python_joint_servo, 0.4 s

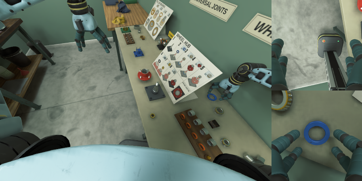R joints 98 65 -123 68 -76 67 129, 493 -508 45, 0 0 -100, 64 77 0, 58, tips 19 -37 131, 19 37 131, -19 37 131, -19 -37 131. L joints 124 42 -108 82 -67 99 -53, 515 241 323, 0 0 -100, 0 -100 0, 112, tips 19 66 131, 19 -66 131, -19 -66 131, -19 66 131. Torso joints 736. Base. Head 6 57. Camera 124 6 573, 55 5 -84, 10 -100 0
right.servo_j([1.707, 1.138, -2.146, 1.183, -1.332, 1.175, 2.249])
right.gripper.move(0.058)
right.move_thumb(0.019, -0.037, 0.131)
right.move_index(0.019, 0.037, 0.131)
right.move_middle(-0.019, 0.037, 0.131)
right.move_ring(-0.019, -0.037, 0.131)
left.servo_j([2.158, 0.741, -1.893, 1.428, -1.164, 1.720, -0.923])
left.gripper.move(0.112)
left.move_thumb(0.019, 0.066, 0.131)
left.move_index(0.019, -0.066, 0.131)
left.move_middle(-0.019, -0.066, 0.131)
left.move_ring(-0.019, 0.066, 0.131)
torso.move(0.736)
base.move(0.000, 0.000, 0.000)
head.move(0.096, 0.987)

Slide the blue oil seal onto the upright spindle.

right.servo_j([1.633, 1.111, -2.146, 1.152, -1.313, 1.109, 2.241])
left.servo_j([2.159, 0.742, -1.893, 1.429, -1.164, 1.720, -0.922])
